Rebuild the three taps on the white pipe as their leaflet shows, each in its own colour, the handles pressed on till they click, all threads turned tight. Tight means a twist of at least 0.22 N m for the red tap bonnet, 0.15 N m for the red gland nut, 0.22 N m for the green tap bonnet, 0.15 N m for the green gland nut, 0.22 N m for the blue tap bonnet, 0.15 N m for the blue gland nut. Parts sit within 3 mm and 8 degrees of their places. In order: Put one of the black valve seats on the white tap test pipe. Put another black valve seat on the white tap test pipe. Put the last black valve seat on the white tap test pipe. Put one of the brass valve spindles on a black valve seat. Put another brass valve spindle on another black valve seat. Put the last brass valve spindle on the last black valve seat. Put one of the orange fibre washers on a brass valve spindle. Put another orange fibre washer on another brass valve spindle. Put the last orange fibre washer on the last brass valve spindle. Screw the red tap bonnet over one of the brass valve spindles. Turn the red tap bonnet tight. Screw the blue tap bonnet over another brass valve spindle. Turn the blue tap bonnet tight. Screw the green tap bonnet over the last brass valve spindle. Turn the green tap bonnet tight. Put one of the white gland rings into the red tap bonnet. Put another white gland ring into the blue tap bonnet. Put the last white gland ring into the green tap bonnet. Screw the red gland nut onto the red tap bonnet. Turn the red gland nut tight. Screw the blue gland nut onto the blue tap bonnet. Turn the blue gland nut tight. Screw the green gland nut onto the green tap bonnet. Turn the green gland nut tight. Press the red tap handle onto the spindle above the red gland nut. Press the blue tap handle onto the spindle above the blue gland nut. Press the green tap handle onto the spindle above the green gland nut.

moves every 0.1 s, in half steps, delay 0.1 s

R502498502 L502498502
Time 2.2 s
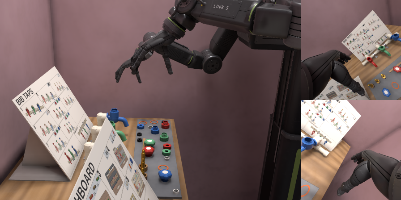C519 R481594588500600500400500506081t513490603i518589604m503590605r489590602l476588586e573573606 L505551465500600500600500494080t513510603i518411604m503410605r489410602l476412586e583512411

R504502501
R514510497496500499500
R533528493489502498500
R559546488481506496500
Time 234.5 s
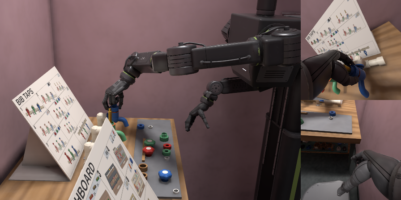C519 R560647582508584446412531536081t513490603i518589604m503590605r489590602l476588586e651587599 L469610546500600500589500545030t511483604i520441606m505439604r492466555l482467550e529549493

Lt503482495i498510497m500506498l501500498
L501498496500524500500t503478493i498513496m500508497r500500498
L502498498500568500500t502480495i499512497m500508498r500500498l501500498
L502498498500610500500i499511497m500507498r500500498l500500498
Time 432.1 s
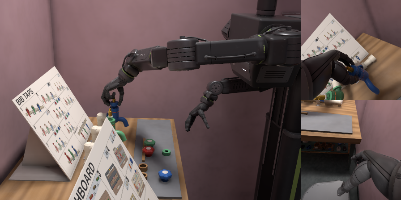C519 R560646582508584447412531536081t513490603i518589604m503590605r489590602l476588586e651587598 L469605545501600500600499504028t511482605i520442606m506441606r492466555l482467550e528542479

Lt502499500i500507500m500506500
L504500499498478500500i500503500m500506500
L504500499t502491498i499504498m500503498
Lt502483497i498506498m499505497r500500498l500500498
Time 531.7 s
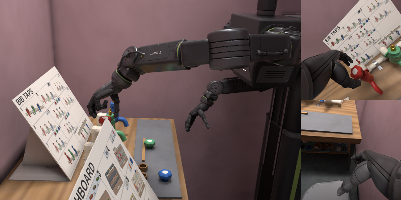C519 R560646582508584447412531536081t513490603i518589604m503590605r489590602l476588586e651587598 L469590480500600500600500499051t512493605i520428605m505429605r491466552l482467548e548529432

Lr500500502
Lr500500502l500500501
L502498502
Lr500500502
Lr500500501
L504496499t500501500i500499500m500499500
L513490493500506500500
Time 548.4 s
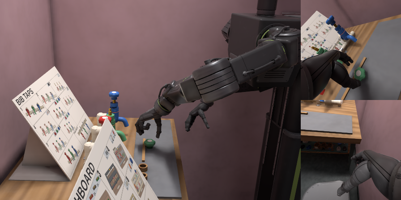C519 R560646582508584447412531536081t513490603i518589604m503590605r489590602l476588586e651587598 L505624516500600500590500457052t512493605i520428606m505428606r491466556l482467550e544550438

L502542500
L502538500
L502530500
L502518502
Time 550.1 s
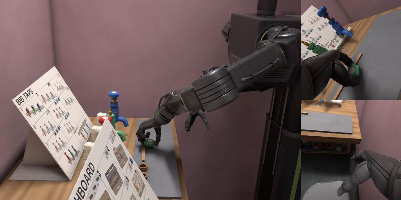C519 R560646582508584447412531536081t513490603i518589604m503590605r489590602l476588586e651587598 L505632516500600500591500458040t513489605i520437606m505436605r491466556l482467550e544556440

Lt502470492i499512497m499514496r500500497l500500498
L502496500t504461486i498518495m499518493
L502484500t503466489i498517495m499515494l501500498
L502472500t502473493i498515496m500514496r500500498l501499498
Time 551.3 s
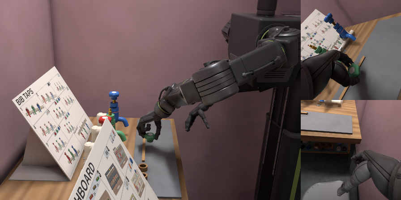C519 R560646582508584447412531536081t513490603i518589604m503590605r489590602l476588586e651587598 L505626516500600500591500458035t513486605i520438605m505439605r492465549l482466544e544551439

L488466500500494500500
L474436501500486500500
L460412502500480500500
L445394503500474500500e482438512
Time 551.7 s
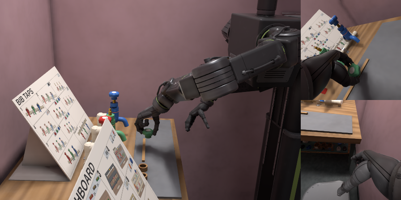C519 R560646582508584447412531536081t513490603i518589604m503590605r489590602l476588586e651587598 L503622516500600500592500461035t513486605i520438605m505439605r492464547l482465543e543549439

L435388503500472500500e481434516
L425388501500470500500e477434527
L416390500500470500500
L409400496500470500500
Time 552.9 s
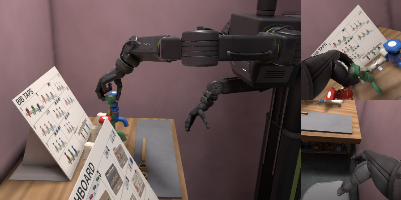C519 R560646582508584447412531536081t513490603i518589604m503590605r489590602l476588586e651587598 L469589513501600500600499499034t512486604i520439605m506439605r492464547l482465543e535532451

hold
hold
Li499514497
L500504500
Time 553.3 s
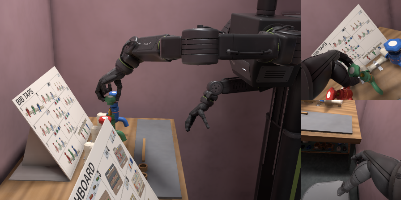C519 R560646582508584447412531536081t513490603i518589604m503590605r489590602l476588586e651587598 L469589513500600500600500500035t512487604i520439605m505440605r492464546l481465542e535531451

L500514500
L502524500
L502530500
L502528500
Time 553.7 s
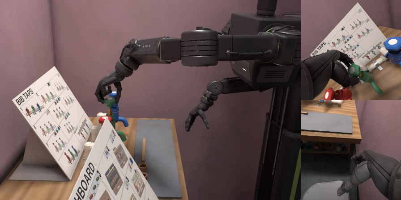C519 R560646582508584447412531536081t513490603i518589604m503590605r489590602l476588586e651587598 L469591513500600500600500500035t512487604i521439605m506439605r492464546l481465542e535533451

L502522500
L502518502
L502516502
L502514502
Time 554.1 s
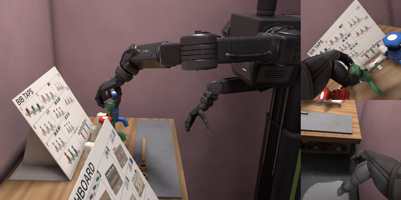C519 R560646582508584447412531536081t513490603i518589604m503590605r489590602l476588586e651587598 L469595513500600500600500500035t512487604i521439605m506439605r492464546l481465542e534535452

L502518500t503468491i497516496m499515495
L502520500t504465489i497517495m499516494
Lt505462486i497519494m499518493
hold
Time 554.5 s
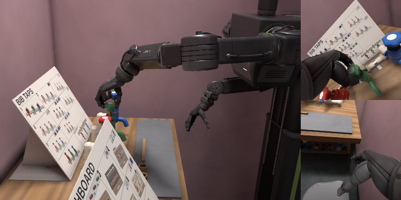C519 R561646582508584447412531536081t513490603i518589604m503590605r489590602l476588586e651587598 L469596513500600500600500500034t512486604i519439605m505440604r492464546l481464542e534536452

Lm500517494
hold
hold
L500508500
L500498500
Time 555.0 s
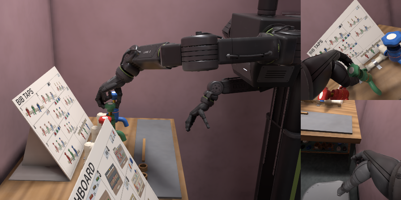C519 R561646582508584447412531536081t513490603i518589604m503590605r489590602l476588586e651587598 L469596513500600500600500499034t512486604i519439605m505440604r492464546l481465542e534536452

L500488500
L500480500
L502474500
L504472499t502469491i499516496m500514495
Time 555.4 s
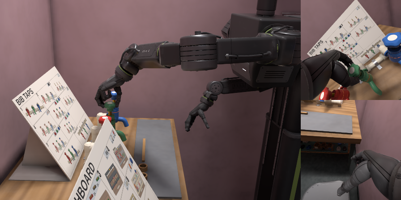C519 R560647582508584447412531536081t513490603i518589604m503590605r489590602l476588586e651587598 L468594513501600500600499500034t513487604i519439605m505440605r492464546l481465542e534535452

L504476501
L502482500t502470492i499515496m500513496
Lt502472493i499514497
Lt503469491i499516496m500515495
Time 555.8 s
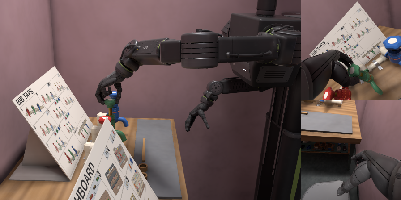C519 R560646582508584447412531536081t513490603i518589604m503590605r489590602l476588586e651587598 L469592513501600500600499500035t512487604i520439605m505439605r492464546l481464542e535534451

Lt503465489i498518495m500516494
Lt504462486i498520494m500518493
hold
Lm499518492
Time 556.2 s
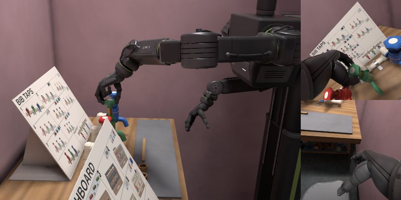C519 R560646582508584447412531536081t513490603i518589604m503590605r489590602l476588586e651587598 L469592513500600500600500500034t512487605i521439606m506440605r492464546l481465542e535534451

hold
L502494502
L502502502
L502510502
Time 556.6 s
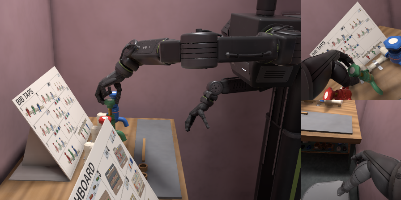C519 R560646582508584447412531536081t513490603i518589604m503590605r489590602l476588586e651587598 L469592513500600500600500500034t512487605i521439606m505440605r492464546l481464542e535534451

L502518502
L502520502t502478495i498511498m500510497
L502516500t500498500i500501500m500501500
Lt500501500i500499500m500499500
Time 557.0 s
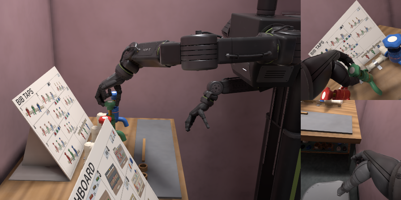C519 R560646582508584447412531536081t513490603i518589604m503590605r489590602l476588586e651587598 L469594513500600500600500500035t512487604i521439606m505439605r492464546l481465542e535535451

Lt500501500i500499500m500499500
Lt500501500i500498500m500498500
Lt500502500i500497500m500498500
L502490500t501505500i500492500m500492500r500500501l501502502e500492500
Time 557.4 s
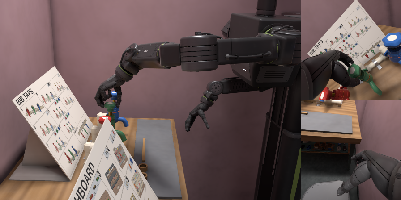C519 R560646582508584447412531536081t513490603i518589604m503590605r489590602l476588586e651587598 L469595513500600500600500500040t512490605i521437606m505437605r492464546l481464542e535536451

L502474500i499492500m500492500r500502505l500501502e502482498
L506448501t501502500i499495500m500494500r500502504l500501504e503470495
L515422501r500502506l500501503e507454493
L527404505t500499500l501501505
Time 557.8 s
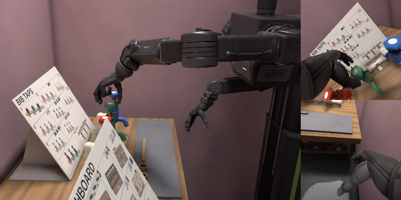C519 R560647582508584447412531536081t513490603i518589604m503590605r489590602l476588586e651586598 L469590513500600500600500500051t513494605i521429606m505429605r492465550l481466545e535533451

L544396507t500499500r500500504
L565404511r500500502e521424484
L584420514r500500502e527408484
L597440515l500500501e531404490
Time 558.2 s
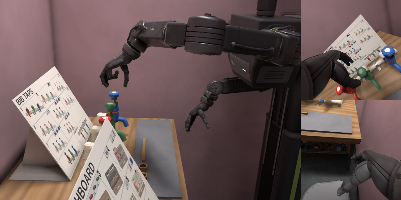C519 R560646582508584447412531536081t513490603i518589604m503590605r489590602l476588586e651587598 L476574514499600500600501500051t513493605i521429606m505429605r492466555l482467549e537524449

L601460517e531414494
L593474514e528432496
L573486510e523444502
L550492506e517456505
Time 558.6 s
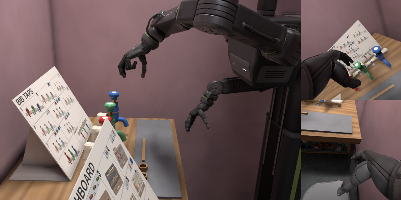C519 R560646582508584447412531536081t513490603i518589604m503590605r489590602l476588586e651587598 L491567517499600500600501499051t513493605i521429606m505429605r492466556l482467550e542510447

Le511472504
L515498501
L506500501
hold
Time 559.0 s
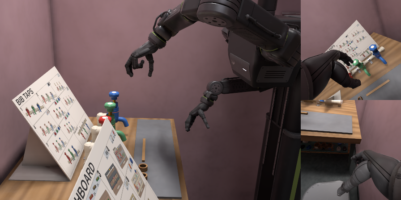C519 R560646582508584447412531536081t513490603i518589604m503590605r489590602l476588586e651587598 L496567517500600500600500500051t513493605i521429606m505429605r492466556l482467550e544505448

hold
hold
hold
hold
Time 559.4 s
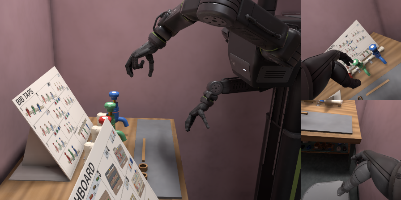C519 R560646582508584447412531536081t513490603i518589604m503590605r489590602l476588586e651587598 L496567517500600500600500500051t513493605i521429606m505429605r492466556l482467550e544504448

hold
hold
hold
hold
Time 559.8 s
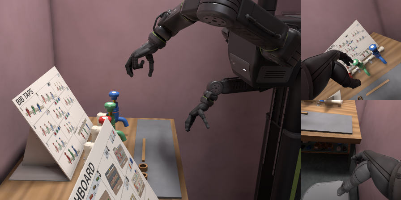C519 R560646582508584447412531536081t513490603i518589604m503590605r489590602l476588586e651587598 L496567517500600500600500500051t513493605i521429606m505429605r492466556l482467550e544505448

done
